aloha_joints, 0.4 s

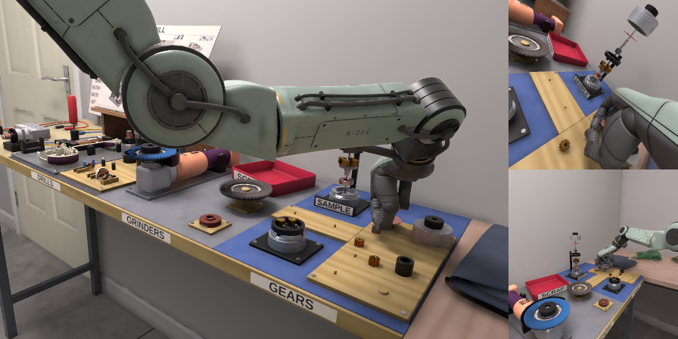R joints 41 33 60 33 -76 -64, 640 -331 24, 0 0 -100, 94 34 0, 0, tips 22 44 128, 26 65 131, 8 52 79, -13 49 71. Torso joints 746. Base. Camera -44 -458 324, 83 48 -30, 51 -86 5
[0.715, 0.582, 1.046, 0.575, -1.324, -1.121, 0.00, 0.022, 0.044, 0.128, 0.026, 0.065, 0.131, 0.008, 0.052, 0.079, -0.013, 0.049, 0.071, 0.746, 0.000, 0.000, 0.000]

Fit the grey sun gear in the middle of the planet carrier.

[0.715, 0.572, 1.080, 0.571, -1.337, -1.102, 0.00, 0.023, 0.048, 0.126, 0.026, 0.060, 0.128, 0.008, 0.053, 0.076, -0.013, 0.050, 0.069, 0.746, 0.000, 0.000, 0.000]
